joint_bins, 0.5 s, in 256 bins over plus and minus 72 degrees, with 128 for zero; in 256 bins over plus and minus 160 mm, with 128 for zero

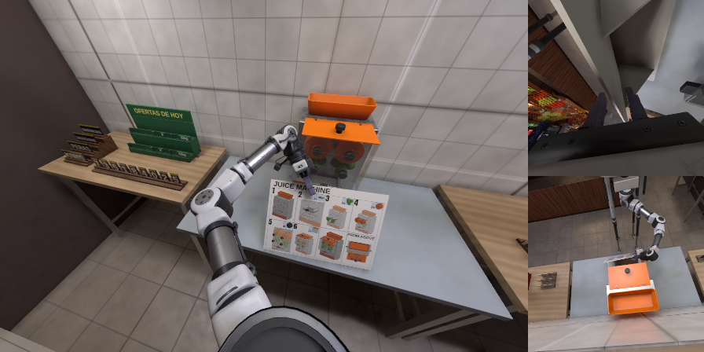R joints -46 80 75 78 -121 -103 39, 749 -39 247, -40 -55 -73, 87 3 -50, 35. Torso joints 677. Base. Camera 252 21 718, 74 19 -65, 24 -97 0

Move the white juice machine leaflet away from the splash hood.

122 140 131 122 120 123 136 81 125 128 128 128
